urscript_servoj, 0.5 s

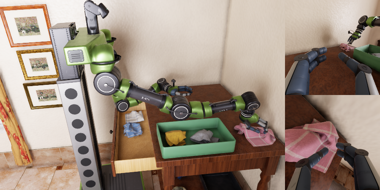R joints 9 58 42 21 -91 31, 869 -314 825, 66 -14 -74, 48 -69 55, 20, tips 0 -19 145, 12 17 147, -12 18 147. L joints 10 3 109 86 -86 18, 612 104 898, 82 -57 2, -57 -82 -8, 30, tips 0 24 146, 12 -23 147, -12 -23 147. Torso joints 437. Base. Camera 115 -1173 1542, 12 89 -43, 99 -16 -5
servoj([0.1627, 1.0080, 0.7307, 0.3718, -1.5827, 0.5422]) # right
rq_move(215) # right
set_thumb([0.000, -0.019, 0.145]) # right
set_index([0.012, 0.017, 0.147]) # right
set_middle([-0.012, 0.018, 0.147]) # right
servoj([0.1767, 0.0599, 1.8948, 1.5030, -1.4983, 0.3095]) # left
rq_move(195) # left
set_thumb([0.000, 0.024, 0.146]) # left
set_index([0.012, -0.023, 0.147]) # left
set_middle([-0.012, -0.023, 0.147]) # left
set_torso([0.437])
set_base([0.000, 0.000, 0.0000])

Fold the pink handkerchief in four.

servoj([0.1627, 1.0087, 0.7346, 0.3719, -1.5879, 0.5438]) # right
rq_move(214) # right
set_index([0.012, 0.018, 0.147]) # right
servoj([0.1764, 0.0620, 1.9010, 1.5021, -1.4990, 0.3182]) # left
set_torso([0.428])
set_base([0.000, 0.000, -0.0001])
